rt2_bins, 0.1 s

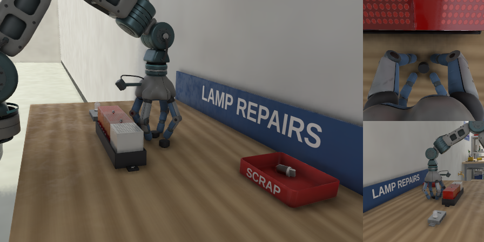R 575 -21 869, 0 0 -100, 67 74 0, 54, tips 0 -36 157, 36 0 157, 0 37 157, -37 0 157. Base. Camera 340 -815 1130, 36 90 -27, 93 -36 5

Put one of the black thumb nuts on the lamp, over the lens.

0 128 128 128 128 128 128 179 128 130 128 127 128 128 128 127 128 130 128 128 128 128 128
